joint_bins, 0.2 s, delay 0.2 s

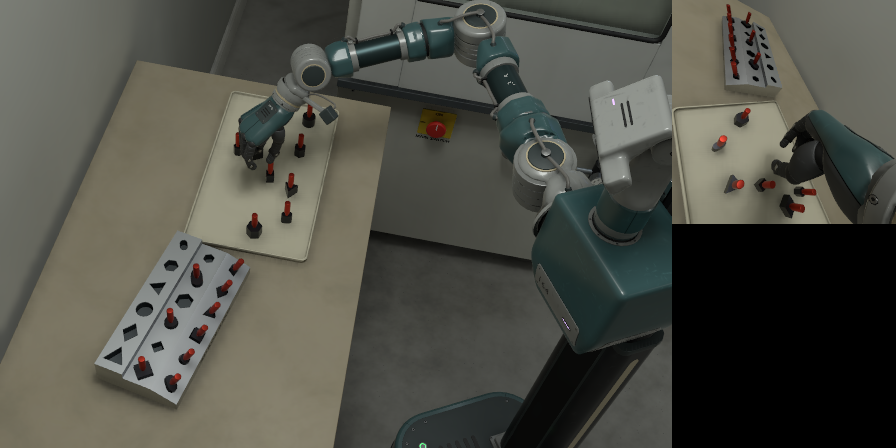R joints 76 101 -89 93 109 -43 -29, 427 -532 907, 1 0 -100, 98 21 1, 11, tips 15 28 125, 15 65 125, 6 43 74, -10 40 66, -21 40 59. Torso joints 663. Base. Camera 802 566 2213, -28 -55 -79, -94 34 10

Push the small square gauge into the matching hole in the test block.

128 129 124 123 136 128 116 29 128 128 128 128 128 128 128 128 128 128 128 128 128 128 128 128 128 128 128
